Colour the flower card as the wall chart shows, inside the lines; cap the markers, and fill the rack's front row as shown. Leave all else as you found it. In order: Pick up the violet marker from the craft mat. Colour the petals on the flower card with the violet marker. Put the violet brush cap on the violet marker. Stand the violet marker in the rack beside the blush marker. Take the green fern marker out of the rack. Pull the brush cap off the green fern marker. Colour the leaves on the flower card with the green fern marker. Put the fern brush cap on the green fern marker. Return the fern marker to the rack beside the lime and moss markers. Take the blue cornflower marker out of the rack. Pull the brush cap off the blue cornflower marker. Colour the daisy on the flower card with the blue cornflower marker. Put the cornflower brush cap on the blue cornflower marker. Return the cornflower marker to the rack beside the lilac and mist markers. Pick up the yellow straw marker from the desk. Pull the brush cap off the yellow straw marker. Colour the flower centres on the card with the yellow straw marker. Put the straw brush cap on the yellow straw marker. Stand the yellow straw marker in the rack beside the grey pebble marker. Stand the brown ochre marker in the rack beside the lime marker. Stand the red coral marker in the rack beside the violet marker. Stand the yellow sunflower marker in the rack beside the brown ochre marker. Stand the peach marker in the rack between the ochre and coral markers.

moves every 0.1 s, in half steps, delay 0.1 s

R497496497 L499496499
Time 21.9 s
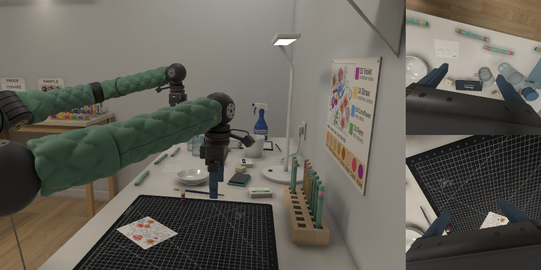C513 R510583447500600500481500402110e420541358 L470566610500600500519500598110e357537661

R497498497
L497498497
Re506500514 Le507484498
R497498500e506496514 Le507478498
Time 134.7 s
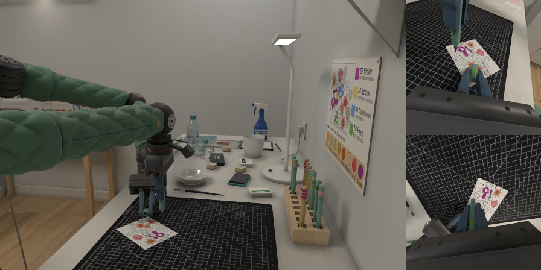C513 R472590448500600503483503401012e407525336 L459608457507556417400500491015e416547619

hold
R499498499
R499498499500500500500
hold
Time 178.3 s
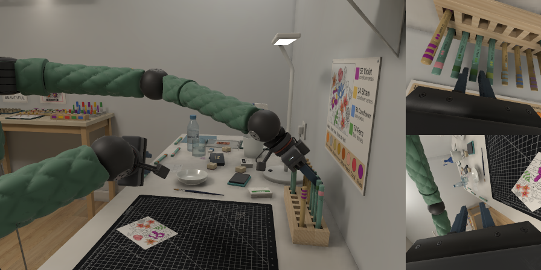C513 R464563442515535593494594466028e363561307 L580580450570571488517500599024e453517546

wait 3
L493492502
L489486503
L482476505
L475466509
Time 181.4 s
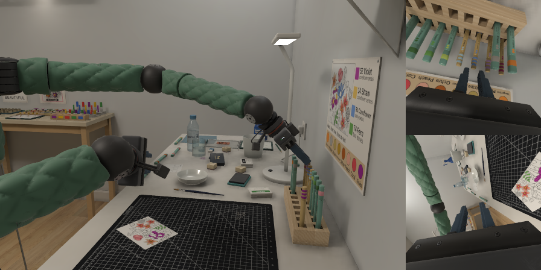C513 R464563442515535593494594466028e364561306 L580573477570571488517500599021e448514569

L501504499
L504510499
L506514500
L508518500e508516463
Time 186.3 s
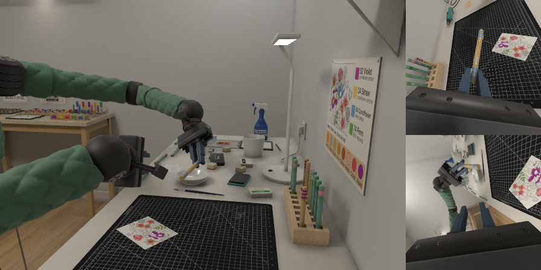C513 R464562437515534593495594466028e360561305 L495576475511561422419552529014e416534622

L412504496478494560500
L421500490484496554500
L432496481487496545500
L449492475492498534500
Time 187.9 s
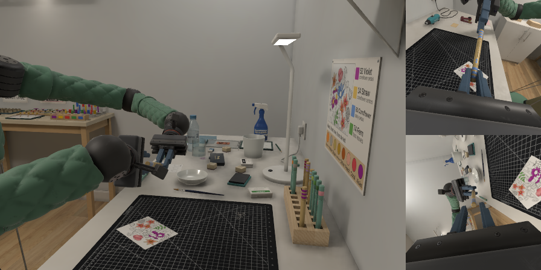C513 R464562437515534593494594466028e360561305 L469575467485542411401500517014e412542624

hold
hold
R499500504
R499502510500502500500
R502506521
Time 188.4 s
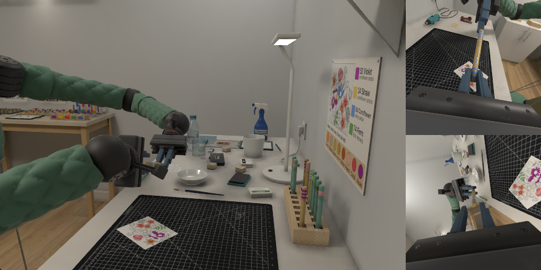C513 R464562437515534593494594466028e360561305 L469575467485543411401500517014e412542624

R503508534e527508521
R505512547e534510528
R507516554e537516533
R507518554e537518536
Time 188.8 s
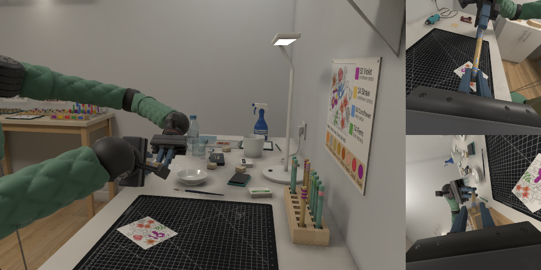C513 R465564444516534593494594466028e364562308 L469575467485543411401500517014e412542624

R505518549e536516535
R504512540
R502508530
R502504518
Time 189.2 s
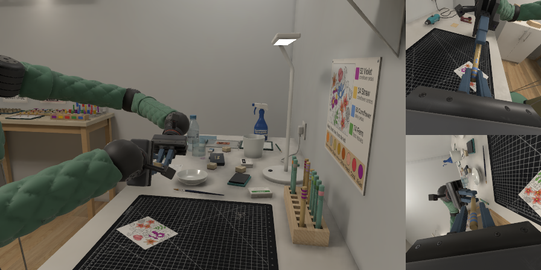C513 R467568454516534593494594466028e370565313 L469575467485542411401500517014e412542624

R499500510
hold
hold
R497496497500500500472
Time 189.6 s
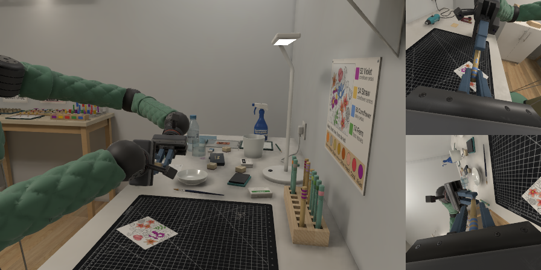C513 R467569457516534593494594466028e372565315 L469575467485542411401500517014e412542624

hold
R499498499
hold
hold
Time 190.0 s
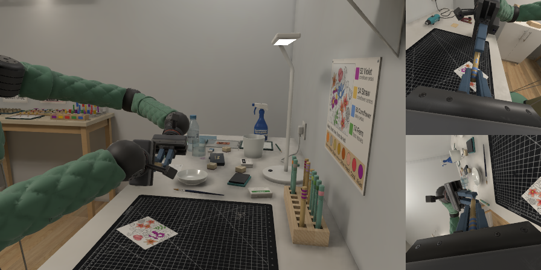C513 R467569457516534593494594466012e372565315 L469575467485542411401500517014e412542624

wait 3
R497496497 L497498500
R497494494 L497498503
R497494492 L499500507
R497492486 L500502511
R497490480 L502504516
R495490482 L500502514
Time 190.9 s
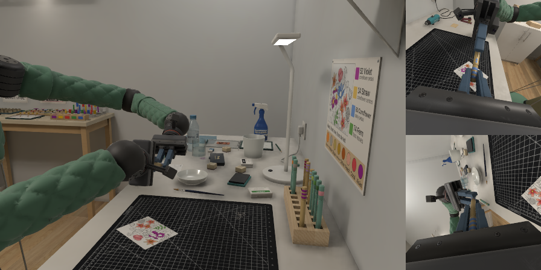C513 R467569457516534593494594466012e372565315 L469576468485542411401500517014e411542625

R494492486 L500500511
R494492486 L500502511
R496494487 L500502511
R497494489 L500500508
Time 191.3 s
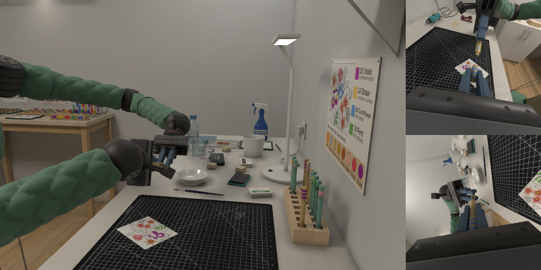C513 R466567453516534593494594466012e369565312 L470577472485542411401500517014e409543627

L499498504
hold
hold
hold
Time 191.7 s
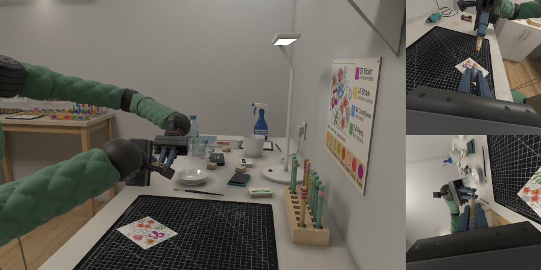C513 R466567452516534593494594466012e369564312 L470577473485542411401500517014e409543627

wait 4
R497502497494500500500 L497498497
R496508496486500503500
R493518493473500505500
R491524492463500506500e538432498 L499498499
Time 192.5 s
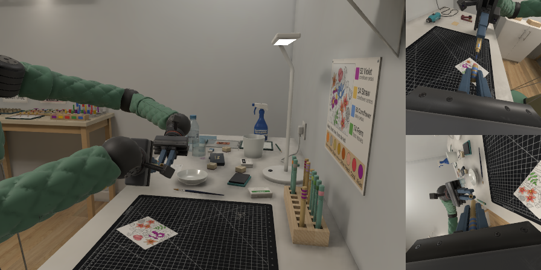C513 R466569451515541590493591460012e370562312 L470577472485542411401500517014e409543627

R493532487451500508500e548422505 L501506490501504499500
R493536485444500509500e555422515 L504516479504512499500
R491538483442500511500e560428524 L509534462507520496500
R490536479442500511500 L516550446510528496500e568524415
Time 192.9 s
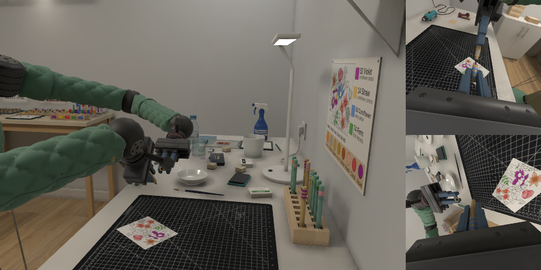C513 R464578448511575566487567427012e381542312 L471582468478545413403501525014e414545621

R490536479441500510500 L520562430511538494500
R490534479441500510500 L521570423514544494500
R488532480444500509500 L516570426511540494500
R490530482446498509500 L509566433510534496500
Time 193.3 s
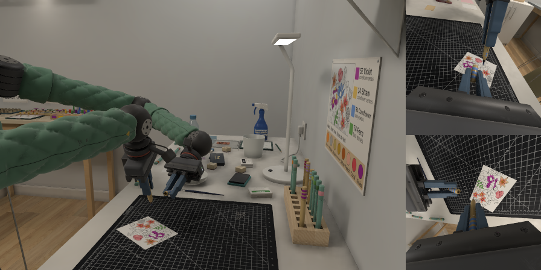C513 R463585445506594533483534407012e391532318 L476595455458552426413501550014e426550604

R490526485456498508500e552464553 L501554448507524496500
R491522489466500506500 L494540458506516497500
R494516492477500503500 L490526473
R496510496487500502500 L490514485
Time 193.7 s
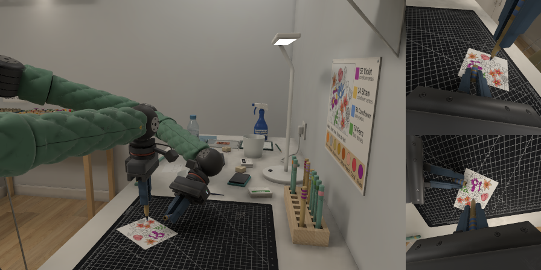C513 R462592441500600502483502401012e402523330 L476607444447556436423499564014e435556583

R496504499 L494504492
hold
hold
R497498500
hold
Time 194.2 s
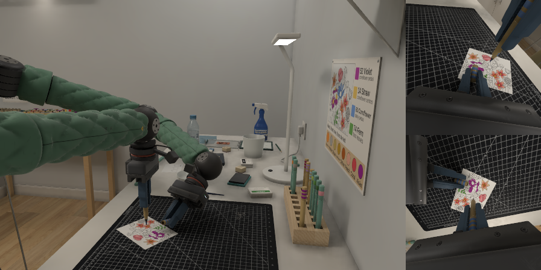C513 R461593441500600500483500401012e403523331 L475608443447556436423500563014e435556583

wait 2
R497502497 L497502500
R497506497 L497508500e504506484
R497512494 L497512500e504508484
R497514494 L499512499e503510483
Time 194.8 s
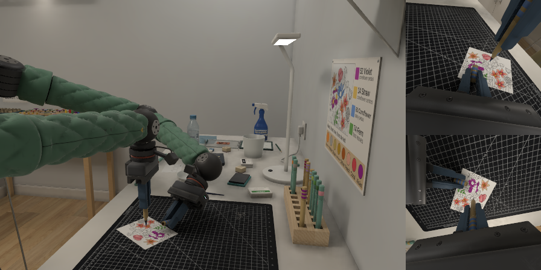C513 R461594441500600500483500401012e402524330 L475609443447556436423500563014e435556583

R497514494 L497510500
R499508496
L497504500
hold
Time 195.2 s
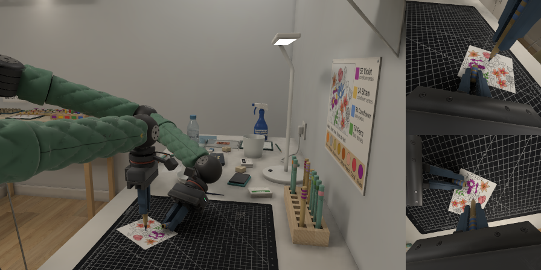C513 R461597440500600500483500401012e402525330 L475611443447556436423500563014e435557582

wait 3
R497498500
R497500500
R499502499
R499502499
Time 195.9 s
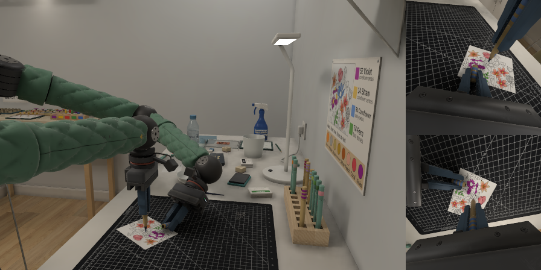C513 R461597440500600500483500401012e402526330 L475611443447555436423500563014e435557582

R499502499
R497502500
hold
hold
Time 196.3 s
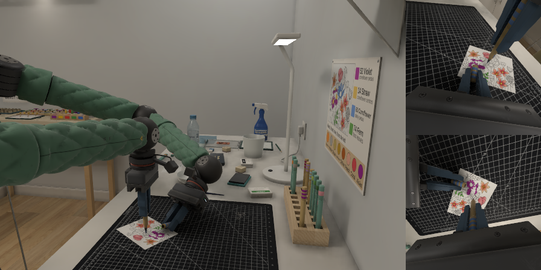C513 R461598440500600500483500401012e402526330 L475611443447555436423500563014e435557582

hold
hold
hold
hold
R499500499
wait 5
R497498500
R499498501
R497498503
R496498504
R494498503
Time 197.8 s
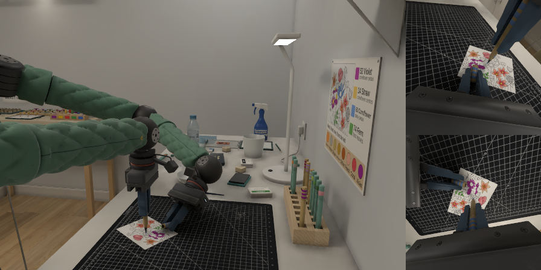C513 R461598441500600500483500401012e402526330 L475611443447555436423500563014e435557582

R494498500
R493498499
R493498499
R496498496
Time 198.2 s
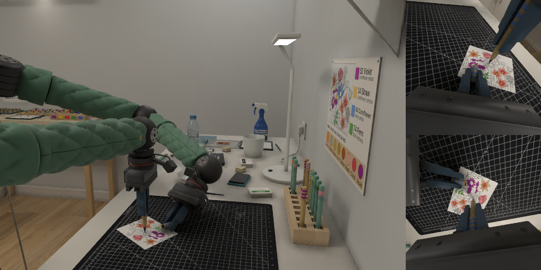C513 R460598441500600500483500401012e402526330 L475611443447555436423500563014e435557582

R497498494
R497498492
R497498492
R498498493
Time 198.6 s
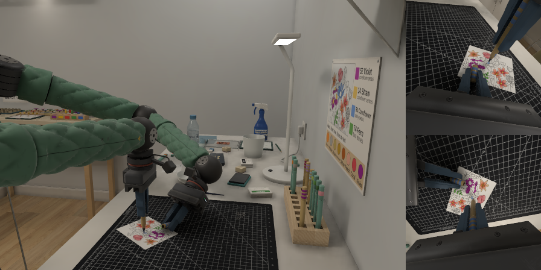C513 R460598440500600500483500401012e401526329 L475611443447555436423500563014e435557582

R500498494
R501498496
R503498497
R501498501
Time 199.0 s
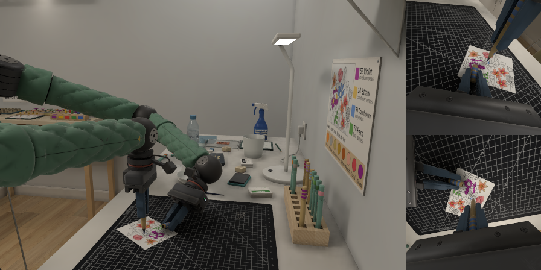C513 R460598439500600500483500401012e401526329 L475611443447555436423500563014e435557582

R500498503
R499498504
R500498506
R503498503
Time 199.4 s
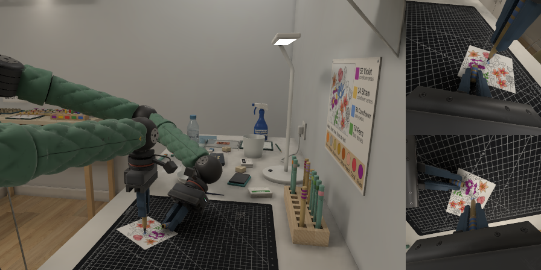C513 R461598440500600500483500401012e401526330 L475611443447555436423500563014e435557582

R503498500
hold
R500498500
hold
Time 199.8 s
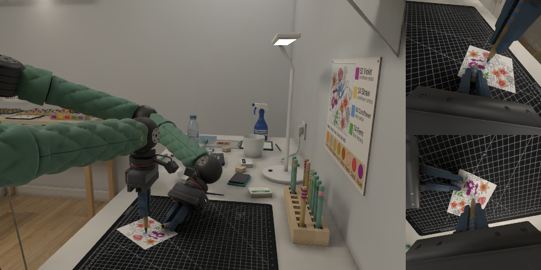C513 R461598440500600500483500401012e402526330 L475611443447555436423500563014e435557582

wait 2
R497496500
R497492500
R489492503
R482496505
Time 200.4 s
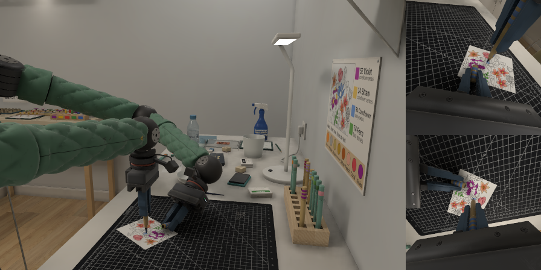C513 R462598440500600500483500401012e402526330 L475611443447555436423500563014e435557582

R482498505
R487500504
R493502502
R499502499
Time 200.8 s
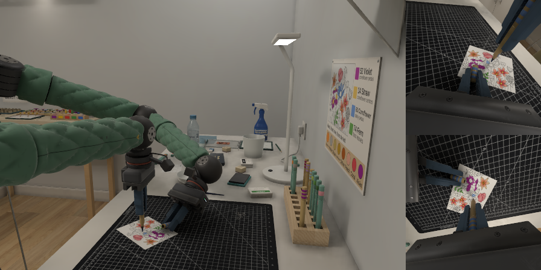C513 R459598441500600500483500401012e401527330 L475611443447556436423500563014e435557582

R499500496
R496498496
R494498494
R494498494
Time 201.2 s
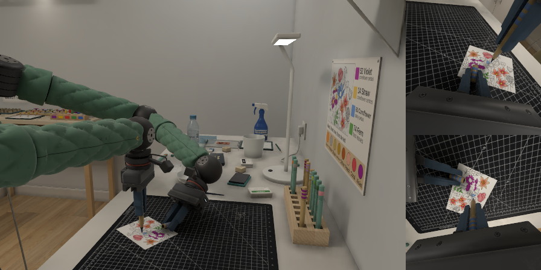C513 R458598441500600500483500401012e401527329 L475611443447555436423500563014e435557582

R497498494
hold
R500498500
R500498503
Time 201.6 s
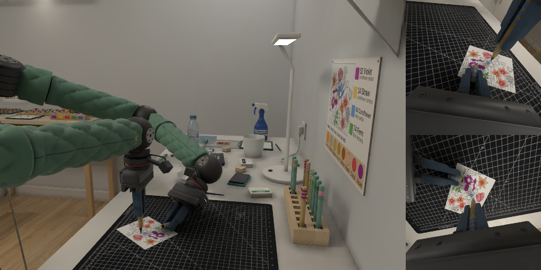C513 R458598440500600500483500401012e401527329 L475611443447555436423500563014e435557582

R501498504
R501498504
R500496503e509498511
R499494501
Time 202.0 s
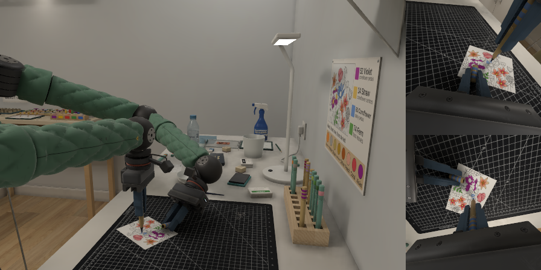C513 R458598441500600500483500401012e401527329 L475611443447555436423500563014e435557582

R499494501
hold
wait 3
R497498497
hold
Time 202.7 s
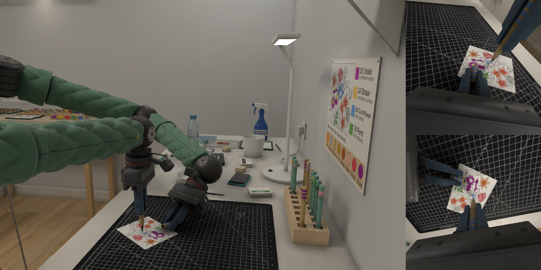C513 R459598441500600500483500401012e402526330 L475611443447555436423500563014e435557582

R499500499
R499502501
hold
R496498501
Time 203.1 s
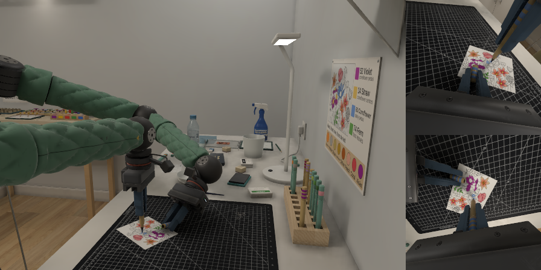C513 R459598441500600500483500401012e402526330 L475611443447555436423500563014e435557582

R494498497
R493498493
R494498492
R494498494
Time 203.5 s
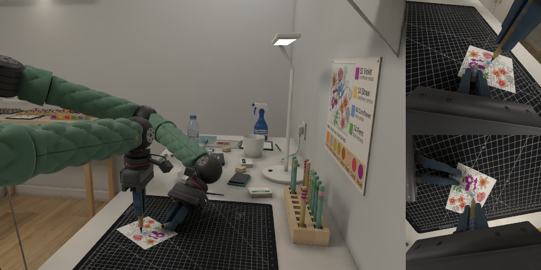C513 R458598440500600500483500401012e401526329 L475611443447555436423500563014e435557582

R497498497
R501498499
R503498503
R504498507
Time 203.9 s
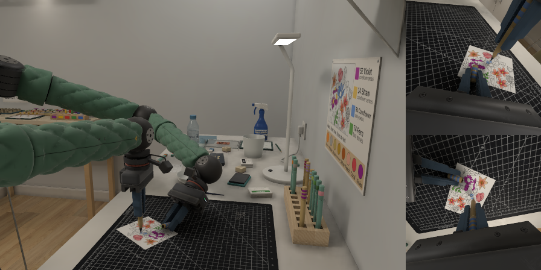C513 R458598440500600500483500401012e401526329 L475611443447555436423500563014e435557582

R503498506
R501498501
R501498499
R501498501
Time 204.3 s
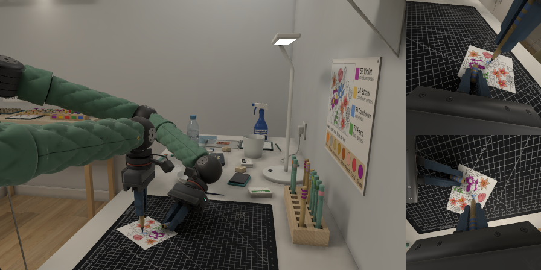C513 R459598441500600500483500401012e401526330 L475611443447555436423500563014e435557582

hold
R500498500
R501498499
hold
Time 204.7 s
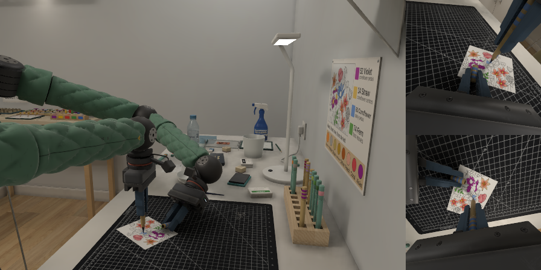C513 R460598441500600500483500401012e402526330 L475611443447555436423500563014e435557582

R500498497
R499498496
R497498494
R497498492
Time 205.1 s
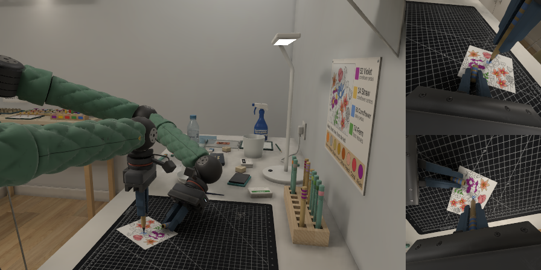C513 R460598440500600500483500401012e401526330 L475611443447555436423500563014e435557582

R498498490
R500498492
R501498493
R504498496
